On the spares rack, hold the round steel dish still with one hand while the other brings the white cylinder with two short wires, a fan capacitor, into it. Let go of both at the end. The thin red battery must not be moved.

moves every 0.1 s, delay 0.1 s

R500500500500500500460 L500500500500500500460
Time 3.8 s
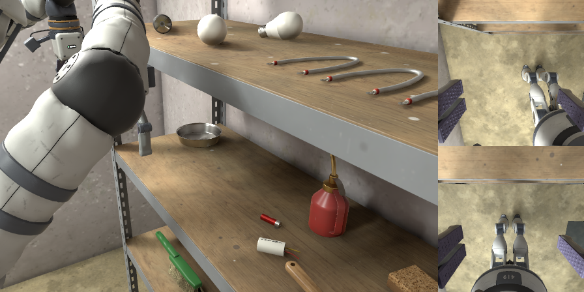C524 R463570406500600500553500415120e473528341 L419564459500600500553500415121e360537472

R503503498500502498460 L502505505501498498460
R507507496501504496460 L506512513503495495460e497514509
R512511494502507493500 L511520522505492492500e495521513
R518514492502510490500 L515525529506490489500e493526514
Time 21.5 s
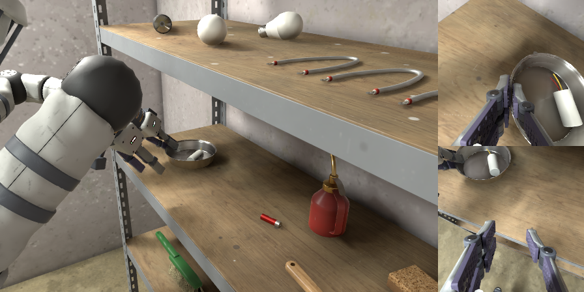C524 R463598439537580548580499440044e470532353 L467616509554570547582471450003e369566484

L502499538500489499500
L502499538500490499500
L502499536501490500500
L502500532501491500500
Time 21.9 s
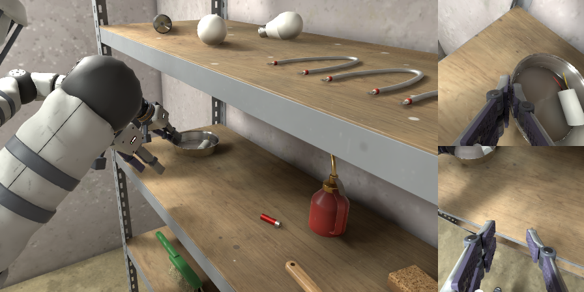C524 R463598439537580548580499440044e470532353 L468616523547570553587471461003e373566484

L502500527501492499500
L501500522501493499500
L501500515501495500500
L501500510
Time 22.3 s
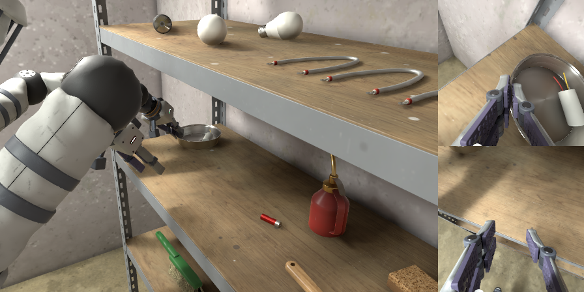C524 R463598439537580548580499440044e470532353 L468616534541570558591470471003e380566483

hold
L500500502501499499500
hold
hold
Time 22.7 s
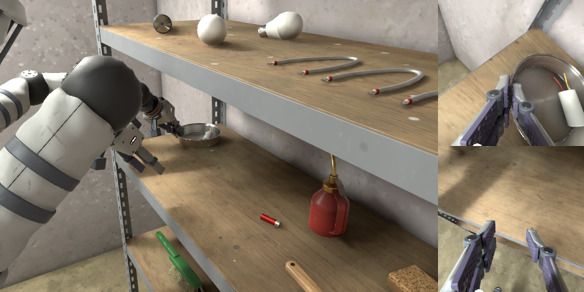C524 R463598439536580548580499440044e470532353 L468616536540570559592471473003e381566483

L501500501500500500534
hold
hold
hold
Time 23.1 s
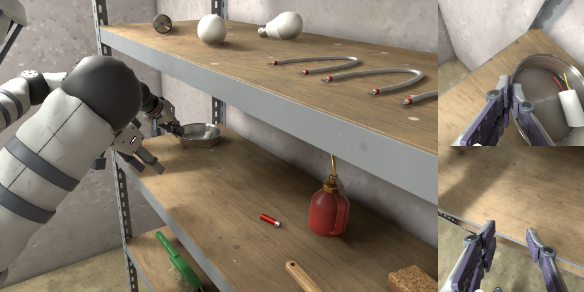C524 R463598439536580548580499440044e470532353 L469616536540570559592471472019e381566483

hold
hold
L499498499e498503501
L498491498
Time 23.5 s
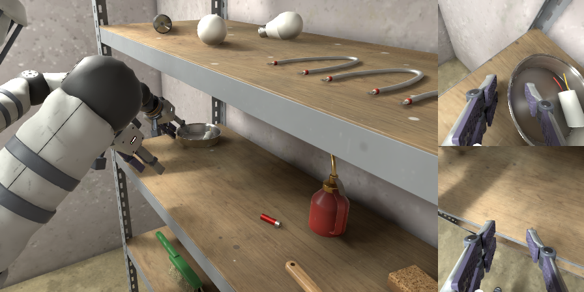C524 R463598439536580548580499440044e470532353 L469616536540570559592471473040e381566483

L495483496
L490474492
L486469488
L480470482
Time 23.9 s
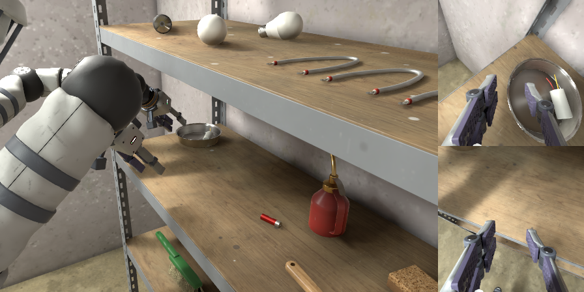C524 R463598439536580548580500440044e470532353 L466607533541570559591470472041e378564483

L474475477
L469484473
L467493471
L471501476e471509500
